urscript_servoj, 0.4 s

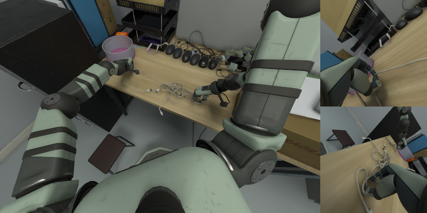R joints 141 18 -49 128 -55 -12 -86, 348 -329 765, -3 -2 -100, 66 75 -3, 12, tips 13 23 104, 12 57 105, 5 37 62, -8 33 56. L joints 88 7 82 55 28 19 -69, 713 -40 780, 30 -18 -94, -88 32 -34, 0, tips 15 -32 90, 16 -43 91, 5 -38 53, -8 -36 47. Torso joints 569. Camera 116 -23 1284, 45 -16 -88, -33 -94 0
servoj([2.4570, 0.3187, -0.8610, 2.2427, -0.9653, -0.2081, -1.4954]) # right
rq_move(218) # right
set_thumb([0.013, 0.023, 0.104]) # right
set_index([0.012, 0.057, 0.105]) # right
set_middle([0.005, 0.037, 0.062]) # right
set_ring([-0.008, 0.033, 0.056]) # right
servoj([1.5326, 0.1221, 1.4232, 0.9569, 0.4836, 0.3285, -1.2034]) # left
rq_move(255) # left
set_thumb([0.015, -0.032, 0.090]) # left
set_index([0.016, -0.043, 0.091]) # left
set_middle([0.005, -0.038, 0.053]) # left
set_ring([-0.008, -0.036, 0.047]) # left
set_torso([0.569])

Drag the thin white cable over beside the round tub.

rq_move(212) # right
set_thumb([0.013, 0.021, 0.104]) # right
servoj([1.5439, 0.1613, 1.4135, 0.9955, 0.4917, 0.3684, -1.1817]) # left
set_thumb([0.017, -0.044, 0.083]) # left
set_index([0.019, -0.032, 0.084]) # left
